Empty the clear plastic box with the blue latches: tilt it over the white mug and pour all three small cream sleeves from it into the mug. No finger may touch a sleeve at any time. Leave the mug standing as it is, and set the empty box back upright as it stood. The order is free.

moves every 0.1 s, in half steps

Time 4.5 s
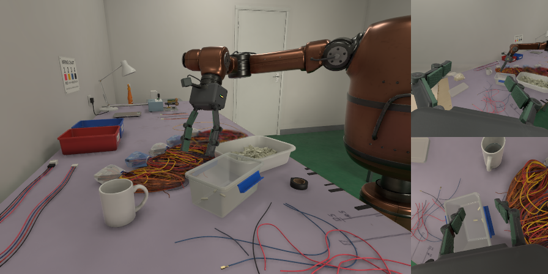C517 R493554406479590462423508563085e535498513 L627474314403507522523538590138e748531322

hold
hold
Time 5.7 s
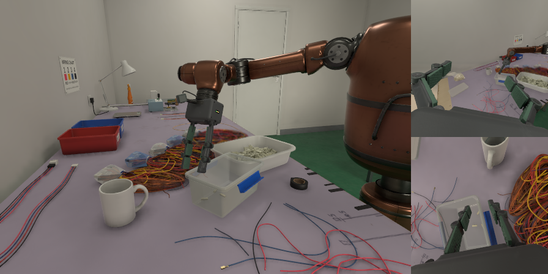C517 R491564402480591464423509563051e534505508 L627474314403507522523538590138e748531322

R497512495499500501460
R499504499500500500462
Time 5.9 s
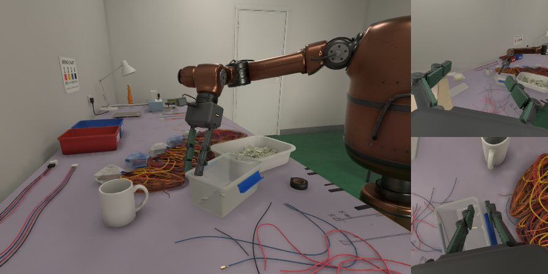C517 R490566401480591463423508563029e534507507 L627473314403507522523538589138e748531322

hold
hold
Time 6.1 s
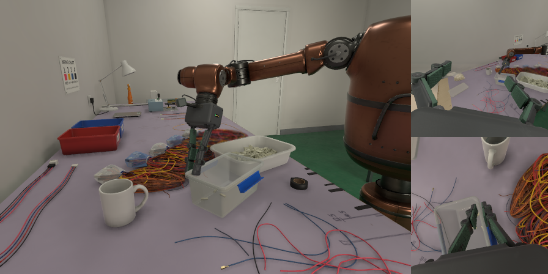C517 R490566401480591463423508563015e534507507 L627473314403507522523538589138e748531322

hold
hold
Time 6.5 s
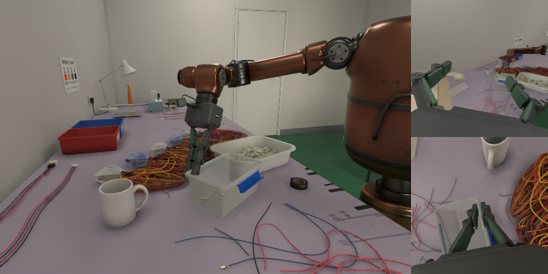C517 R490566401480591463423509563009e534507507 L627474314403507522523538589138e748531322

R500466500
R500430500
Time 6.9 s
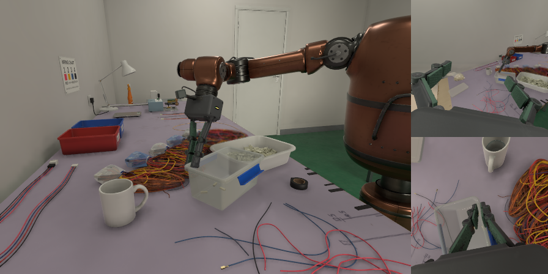C517 R490559401479591463423508563009e533502507 L627474314403507522523538589138e748531322

R496362496514490499500
R490366491524482500500
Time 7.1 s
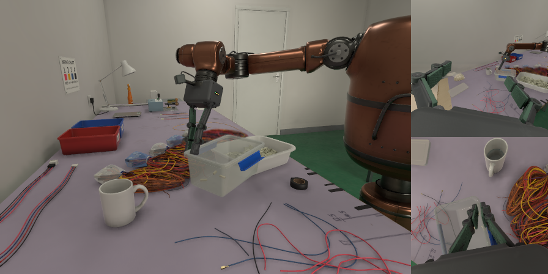C517 R490548401480591465422507562009e532497506 L627473314403507522523538589138e748531322

R482378487533474502500
R476400484536470505500
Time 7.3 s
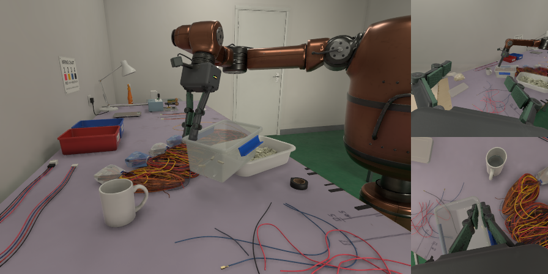C517 R489539400482594471418502557009e529491500 L627473314403507522523538590138e748531322

R471420485537468506500
R465438482537468506500
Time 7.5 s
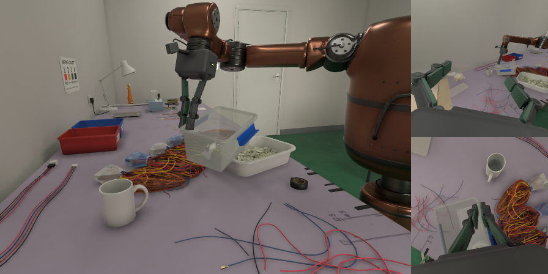C517 R487532399483596479413495550009e526489492 L627474314403507522523538590138e748531322

R461450481537468509500
R456462477536468510500
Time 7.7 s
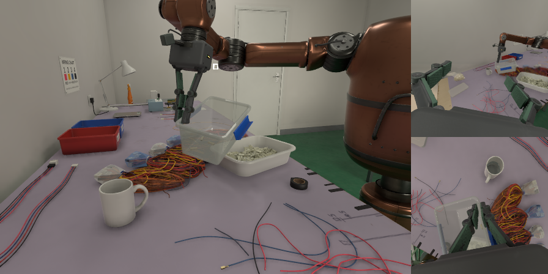C517 R483528398483598487410490541009e524488484 L627474314403507522523538590138e748531322

R455470476536468513500
R450478475535468515500
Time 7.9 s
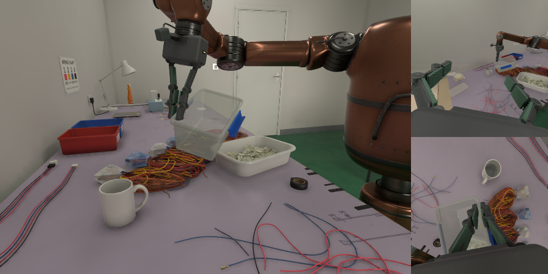C517 R481526396482598493407485534009e522487476 L627474314403507522523538590138e748531322

R446484474535468518500
R441488470534468519500
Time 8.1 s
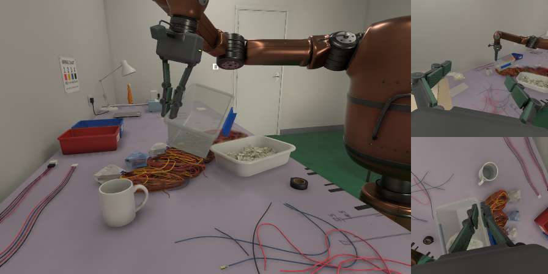C517 R476524394477597503405477522009e522486469 L627474314403507522523538590138e748531322

R438492467534468519500
R435494464532468521500
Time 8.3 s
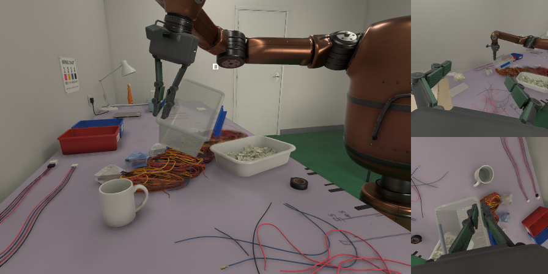C517 R471523392472596509405471511009e522484462 L627474314403507522523538590138e748531322

R431498463531468522500
R430502462531466525500
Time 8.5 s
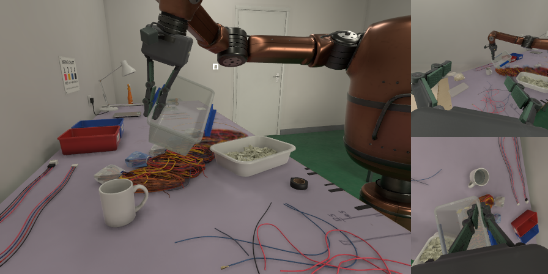C517 R466523389466593515406466500009e522483456 L627474314403507522523538590138e748531322

R428506458530466526500
R426510456529466528500
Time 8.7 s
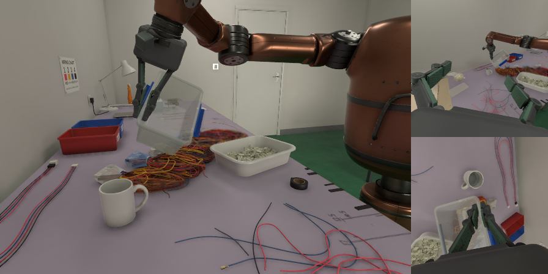C517 R461523386459589519409461489009e522482451 L627474314403507522523538590138e748531322

R426512454527468529500
R428516452526468531500
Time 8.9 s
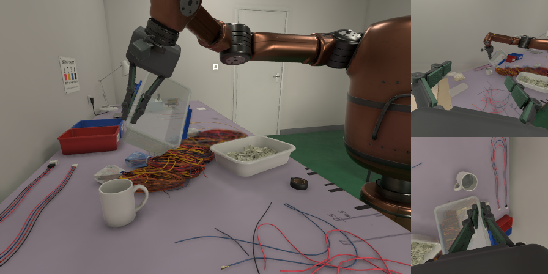C517 R455524383451584522413456478009e523482446 L627474314403507522523538590138e748531322

R427518449526468531500
R427522449526470534500
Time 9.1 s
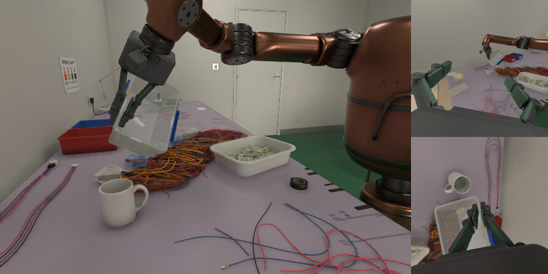C517 R449525379443579524419451467009e524483442 L627474314403507522523538590138e748531322

R429524448525470535500
R433528446524470537500e513514455
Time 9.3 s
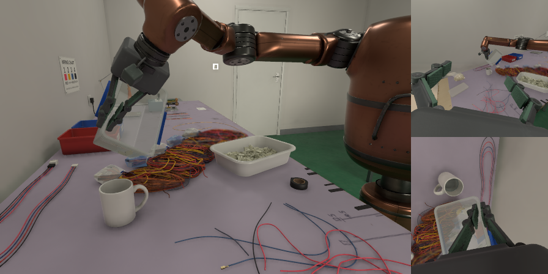C517 R444527375435572524426447458009e525484438 L627474314403507522523538590138e748531322

R434530447522470538500e513506458
R440532450521472537500e514502457
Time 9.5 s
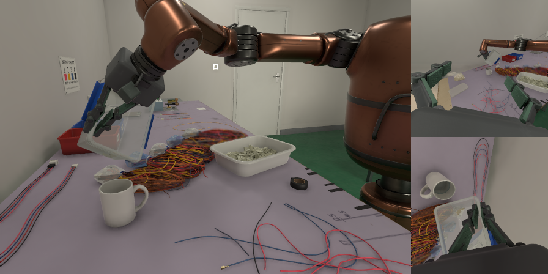C517 R440528372428565524433444451009e526485434 L627474314403507522523538590138e748531322

R446532455518476537500e514506459
R461528463513480530500e511510467
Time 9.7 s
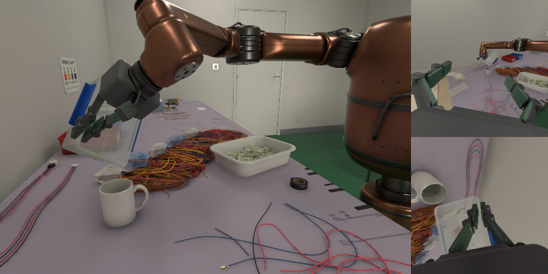C517 R435531368420557522442441443009e527484431 L627474314403507522523538590138e748531322

R471522472510484522500e508510475
R485514484507490514500
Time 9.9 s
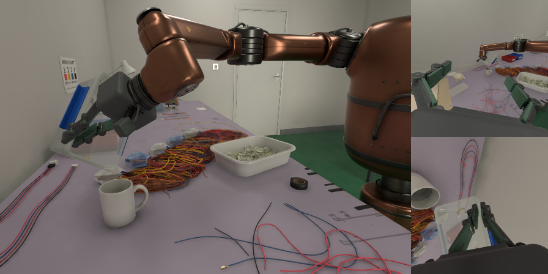C517 R431533365414547519452439437009e528485428 L627474314403507522523538590138e748531322

hold
hold
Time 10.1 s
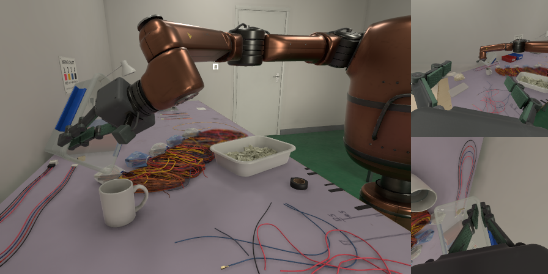C517 R430534364413545518455438436009e528486428 L627473314403507522523538589138e748531322

hold
hold
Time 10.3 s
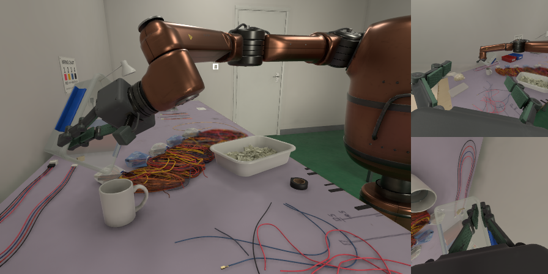C517 R430534364412545518455438435009e528486428 L627473314403507522523538589138e748531322

R504502498502500504500
R510504495505500510500e505496491
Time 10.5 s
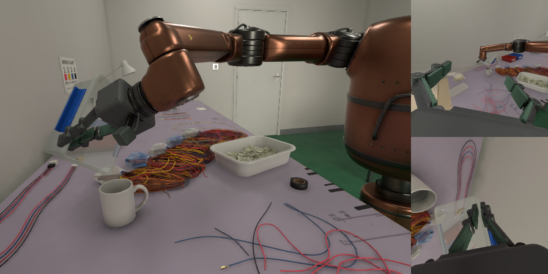C517 R430534364412545518455438435009e528486428 L627474314403507522523538589138e748531322

R516508490507498517500e506494487
R522510487509498524500e509496481
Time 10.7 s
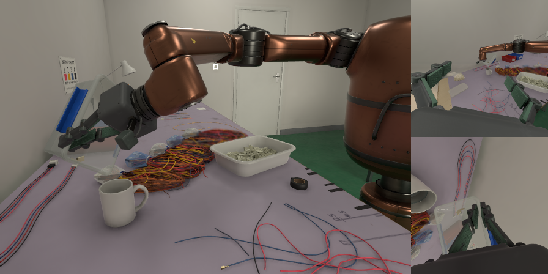C517 R431535363411541518458437434009e529486427 L627474314403507522523538589138e748531322

R526514486509498526500e513496474
R528516487510498528500e515502468
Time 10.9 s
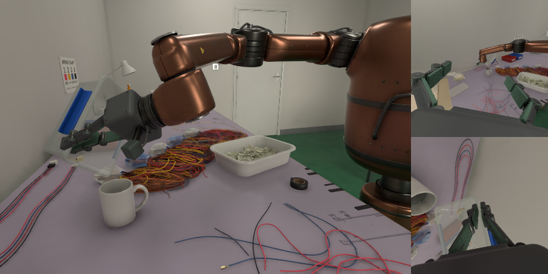C517 R432535362409536518461436433009e529485425 L627474314403507522523538590138e748531322

R526514488513498528500e517504462
R526512488513500528500e523508456
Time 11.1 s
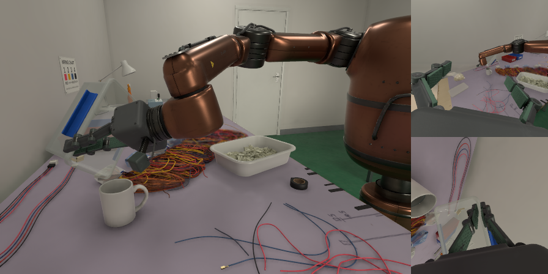C517 R435537361405527519468435431009e531485423 L627473314403507522523538589138e748531322

R525510490513500528500e525508453
R525508490513500528500e527512452
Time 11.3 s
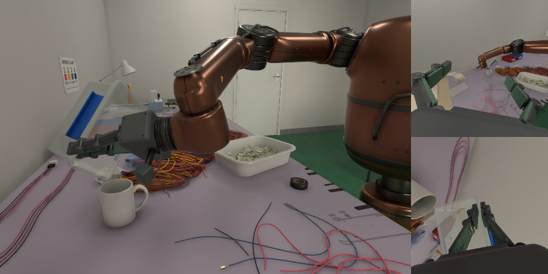C517 R437538360404519519473436428009e532486419 L627474314403507522523538590138e748531322

R525508490513500528500e531514447
R525508490513502528500e535522448
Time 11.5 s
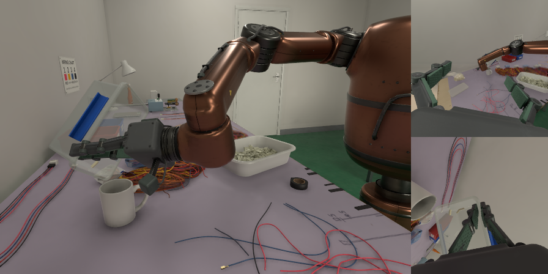C517 R438539359403511520478436426009e534487416 L627474314403507522523538590138e748531322

R523508489512500526500e536526444
R522506490512502526500e541528448
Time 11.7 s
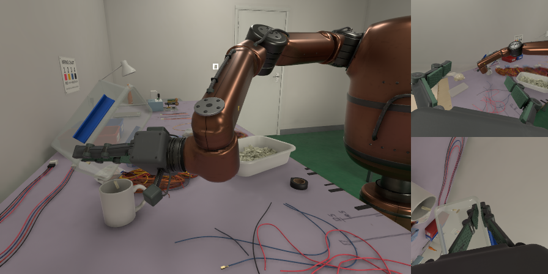C517 R440540359402505520481437425009e537489411 L627474314403507522523538590138e748531322

R518506492510500519500e533526454
R514504496508500515500e525522466
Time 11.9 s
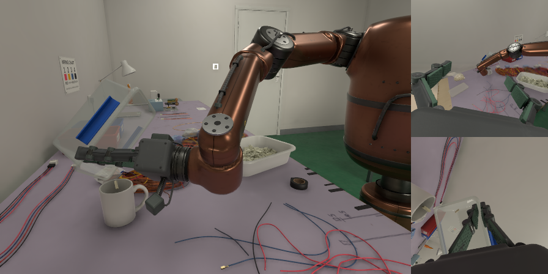C517 R441540358402498520485438423009e540491407 L627473314403507522523538589138e748531322

hold
hold
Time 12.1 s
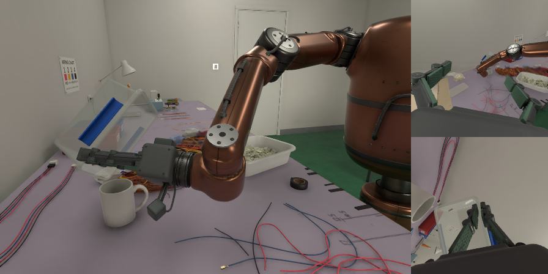C517 R443541357402494520488439422009e542492405 L627474314403507522523538590138e748531322

hold
hold
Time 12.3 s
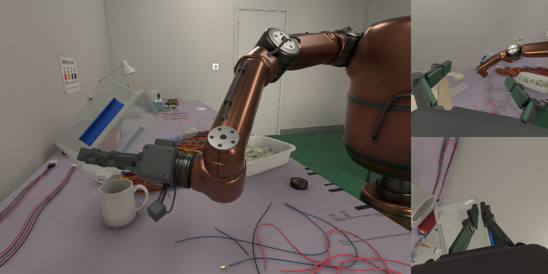C517 R443541357402493520488439421009e542493405 L627474314403507522523538590138e748531322

hold
R500500500
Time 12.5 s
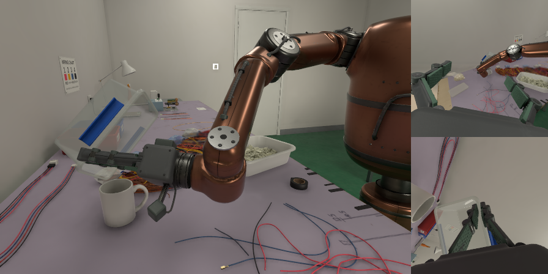C517 R443541357402493520488439421009e542492405 L627474314403507522523538590138e748531322

hold
R495496503497500495500
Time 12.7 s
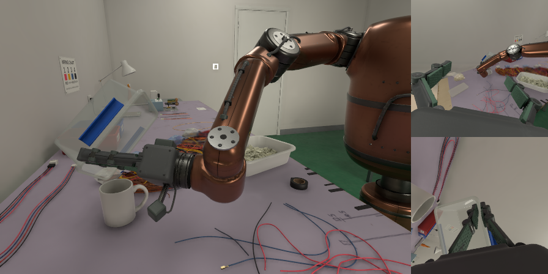C517 R443541357402493520488439421009e542493405 L627474314403507522523538590138e748531322

R489492506495500488500
R479486511490500475500e480442522
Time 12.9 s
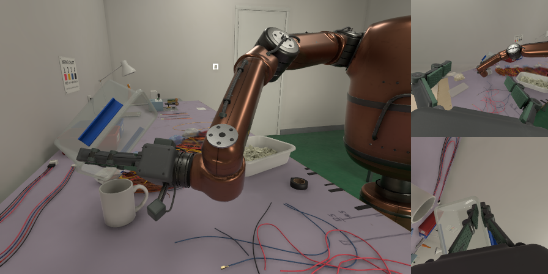C517 R442541358402495520487439422009e541491406 L627474314403507522523538590138e748531322

R470484516485500463500
R463482518482500457500
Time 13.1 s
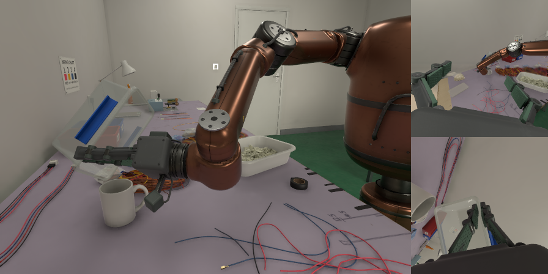C517 R440540359402503520482437424009e539486408 L627474314403507522523538589138e748531322

R459480520480500453500
R459478520479500452500
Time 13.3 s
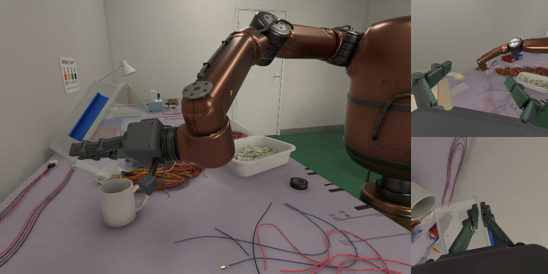C517 R437538360403517520474436428009e537481412 L627474314403507522523538589138e748531322

R460476521479500452500
R475472523479504455500
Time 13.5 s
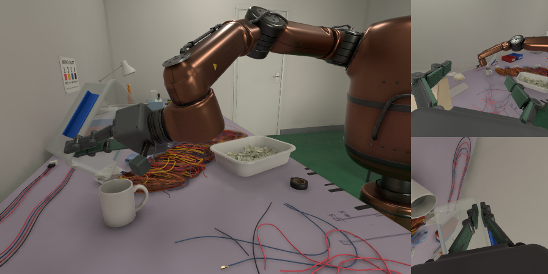C517 R434537362407530519465436432009e534477417 L627474314403507522523538589138e748531322

R493470529480508456500
R518468534479514457500
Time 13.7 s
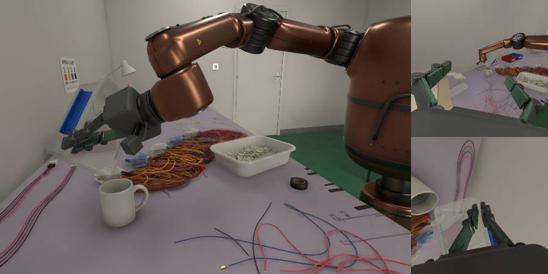C517 R432535364411542518457436436009e532474421 L627474314403507522523538589138e748531322

R538466542478518459500
R553466549479524460500
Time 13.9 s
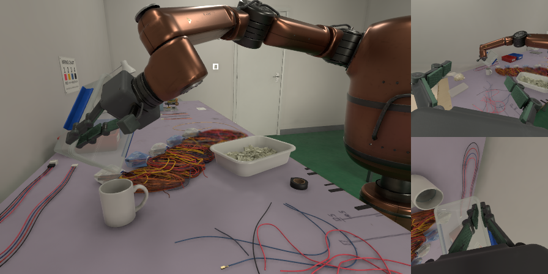C517 R433533366416551519449438440009e530470426 L627474314403507522523538590138e748531322

R561468551478526462500
R567470554478528462500
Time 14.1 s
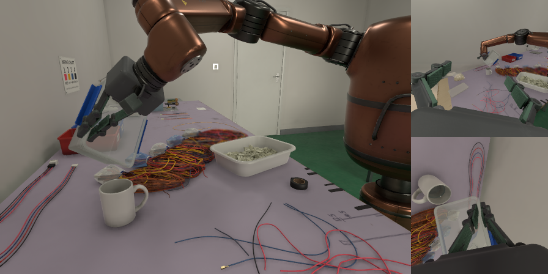C517 R437530369423560520440440448009e529467431 L627474314403507522523538589138e748531322

R570472554478530465500
R574474555477530466500
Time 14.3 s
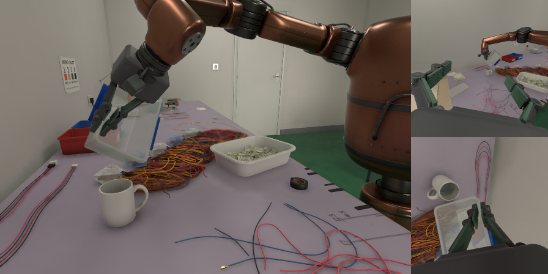C517 R444528374433571521428444459009e528464436 L627474314403507522523538589138e748531322

R576478553475532468500
R577482552474532469500
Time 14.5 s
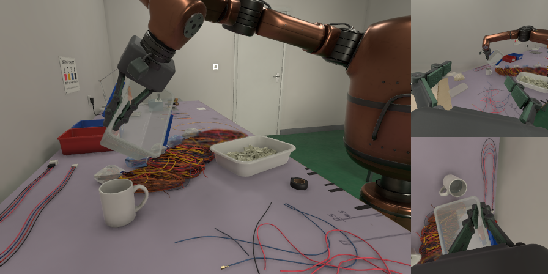C517 R448526377439576521422447466009e527461442 L627474314403507522523538589138e748531322

R575486551473534471500
R577488549471534472500
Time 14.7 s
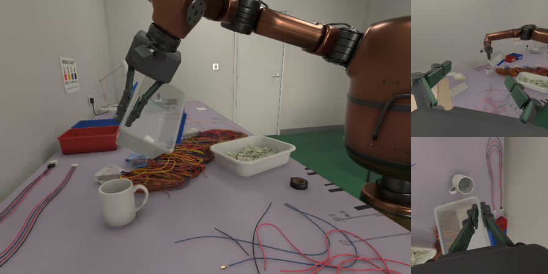C517 R456525382449584519414453479009e526460447 L627474314403507522523538589138e748531322

R575490548471534472500
R575494545470534474500
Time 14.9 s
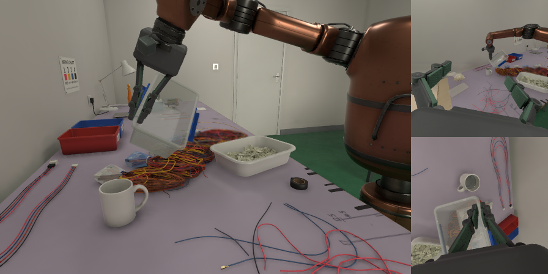C517 R461524386457589516410457491009e526459454 L627474314403507522523538589138e748531322

R572498542469534475500
R570504538469534478500
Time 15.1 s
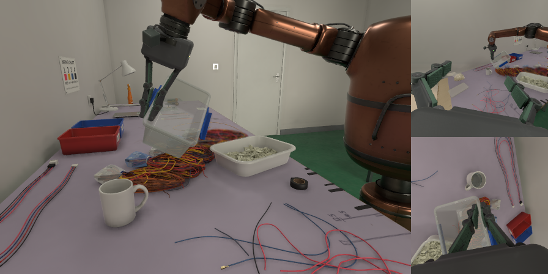C517 R467523389464592512407463502009e525459460 L627474314403507522523538589138e748531322

R567506535468534479500
R564510533468534479500
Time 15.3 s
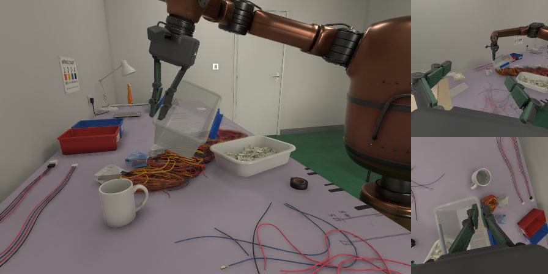C517 R471524391468594508406467511009e526458467 L627474314403507522523538589138e748531322

R560512532466536481500
R556520531465536482500
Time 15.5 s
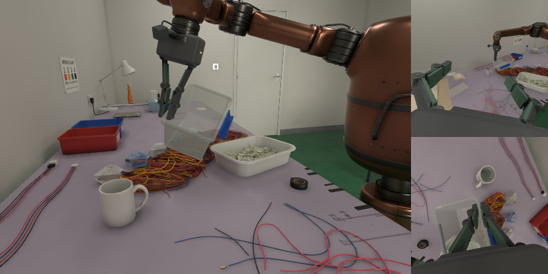C517 R477525394474597500406475525009e526459474 L627474314403507522523538589138e748531322

R551524527465534485500
R548532524464534487500
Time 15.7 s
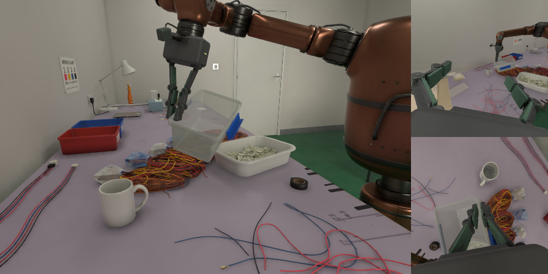C517 R480526395477597495408480533009e527459481 L627474314403507522523538589138e748531322

R544540523462534488500
R540556522461534490500
